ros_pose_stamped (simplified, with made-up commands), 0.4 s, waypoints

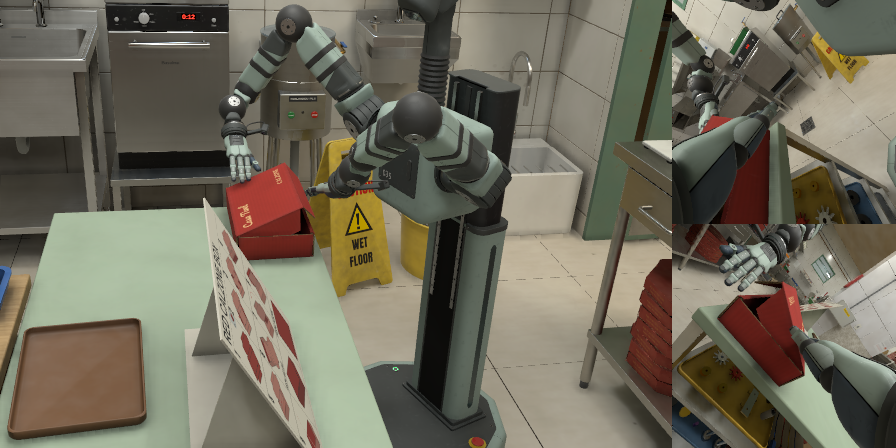R 382 -294 908, 10 25 -96, 33 90 27, 24, tips 47 87 63, 20 120 83, 4 129 86, -15 122 82. L 257 -78 882, -1 -13 -99, 6 99 -13, 24, tips 47 -87 63, 22 -121 81, 4 -126 89, -15 -121 82. Base. Camera 1161 1317 1674, -49 -75 -44, -85 53 5
right_pose: {position: {x: 0.3824, y: -0.2937, z: 0.9082}, orientation: {x: 0.174, y: 0.976, z: 0.131, w: 0.028}}
right_gripper: {position: 0.0244}
right_thumb: {thumb_x: 0.0465, thumb_y: 0.0871, thumb_z: 0.0629}
right_index: {index_x: 0.0204, index_y: 0.1197, index_z: 0.0826}
right_middle: {middle_x: 0.0040, middle_y: 0.1286, middle_z: 0.0861}
right_ring: {ring_x: -0.0150, ring_y: 0.1216, ring_z: 0.0820}
left_pose: {position: {x: 0.2569, y: -0.0784, z: 0.8820}, orientation: {x: -0.028, y: -0.998, z: 0.064, w: 0.003}}
left_gripper: {position: 0.0239}
left_thumb: {thumb_x: 0.0466, thumb_y: -0.0869, thumb_z: 0.0627}
left_index: {index_x: 0.0223, index_y: -0.1208, index_z: 0.0813}
left_middle: {middle_x: 0.0040, middle_y: -0.1261, middle_z: 0.0892}
left_ring: {ring_x: -0.0153, ring_y: -0.1214, ring_z: 0.0818}
base: {forward: 0.0000, left: 0.0000, turn_left: 0.000}

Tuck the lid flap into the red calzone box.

right_pose: {position: {x: 0.3826, y: -0.2940, z: 0.9075}, orientation: {x: 0.174, y: 0.976, z: 0.129, w: 0.028}}
right_gripper: {position: 0.0251}
right_thumb: {thumb_x: 0.0465, thumb_y: 0.0871, thumb_z: 0.0630}
right_index: {index_x: 0.0224, index_y: 0.1208, index_z: 0.0786}
right_middle: {middle_x: 0.0039, middle_y: 0.1288, middle_z: 0.0857}
right_ring: {ring_x: -0.0150, ring_y: 0.1217, ring_z: 0.0819}
left_pose: {position: {x: 0.2617, y: -0.0805, z: 0.9165}, orientation: {x: -0.024, y: -0.998, z: 0.064, w: 0.003}}
left_gripper: {position: 0.0241}
left_thumb: {thumb_x: 0.0473, thumb_y: -0.0872, thumb_z: 0.0627}
left_index: {index_x: 0.0223, index_y: -0.1208, index_z: 0.0812}
left_middle: {middle_x: 0.0040, middle_y: -0.1291, middle_z: 0.0852}
left_ring: {ring_x: -0.0159, ring_y: -0.1213, ring_z: 0.0819}
